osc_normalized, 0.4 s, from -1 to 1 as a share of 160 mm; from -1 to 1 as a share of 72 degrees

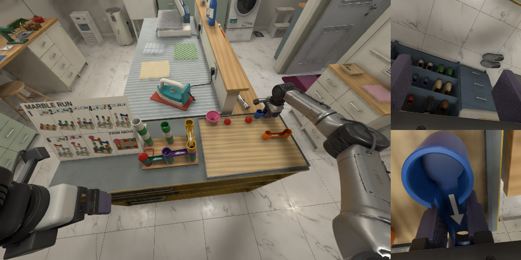R 567 -577 52, 0 0 -100, 98 -20 0, 23. L 300 205 339, 0 0 -100, 0 -100 0, 94. Base. Head -18 57. Camera 226 -21 653, 51 -17 -84, -31 -95 0

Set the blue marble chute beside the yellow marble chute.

[0.041, 0.427, 0.304, -0.001, 0.005, 0.001, 1.00, 0.000, 0.000, 0.000, 0.000, 0.000, 0.000, -1.00, 0.000, 0.000, 0.000, 0.000, 0.000]
